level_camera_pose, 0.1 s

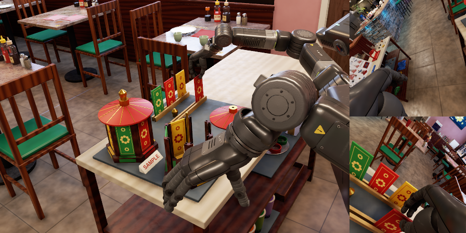R 54 597 1355, -6 100 4, -82 -7 57, 11, tips 15 34 125, 23 60 125, 6 60 125, -10 40 66, -22 39 60. L 23 403 412, 0 100 0, 98 0 -18, 96, tips 15 12 123, 21 -106 124, 4 -106 125, -13 -107 122, -28 -104 102. Base. Camera 748, -4 51 86, 100 8 0
R513649589494600504418493557011t500500500i500500500m500500500r500500500l500500500 L506601353500600500598500482096t500500500i500500500m500500500r500500500l500500500 B500500500

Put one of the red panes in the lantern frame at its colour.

R513651588494600504418493557002t500505500i500495500m500495500r500500499
